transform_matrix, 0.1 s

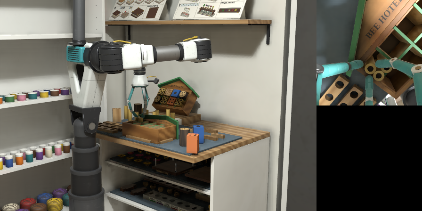R 326 25 937, 0 -3 -100, -94 -34 1, 27, tips 0 -20 199, 17 10 199, -17 10 200. Base. Camera -899 -1743 1370, 59 79 -18, 80 -60 0
matrix: 0.337 -0.942 0.001 0.326 -0.941 -0.337 -0.031 0.025 0.030 0.010 -1.000 0.937; gripper: 0.027; thumb: 0.000 -0.020 0.199; index: 0.017 0.010 0.199; middle: -0.017 0.010 0.200
base: 0.000 0.000 0.000

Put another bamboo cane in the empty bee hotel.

matrix: 0.337 -0.942 0.001 0.329 -0.941 -0.337 -0.031 0.032 0.030 0.009 -1.000 0.956; middle: -0.017 0.010 0.199
